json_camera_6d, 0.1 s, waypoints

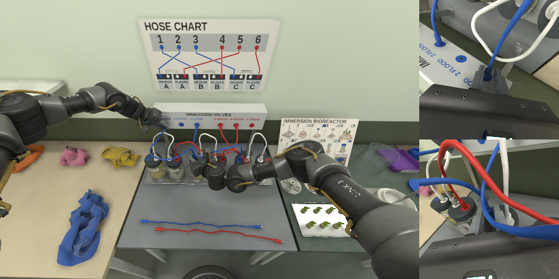R -76 88 766, -49 -28 82, 85 -37 38, 22. L -230 -65 778, 44 32 84, -88 33 34, 22. Base. Head 0 45. Camera 782, 0 -71 -70
{"right": {"position": [-0.076, 0.088, 0.766], "rotation": [-0.201, -0.885, -0.420, 0.848, -0.372, 0.379], "gripper": 0.022}, "left": {"position": [-0.230, -0.065, 0.778], "rotation": [0.169, 0.890, -0.424, -0.882, 0.329, 0.338], "gripper": 0.022}, "base": [0.000, 0.000, 0.000], "head": [-0.001, 0.782]}

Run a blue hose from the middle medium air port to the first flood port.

{"right": {"position": [-0.076, 0.088, 0.767], "rotation": [-0.203, -0.885, -0.419, 0.849, -0.373, 0.375], "gripper": 0.024}, "left": {"position": [-0.231, -0.065, 0.777], "rotation": [0.168, 0.890, -0.424, -0.883, 0.327, 0.337], "gripper": 0.019}, "base": [0.000, 0.000, 0.000], "head": [-0.001, 0.782]}
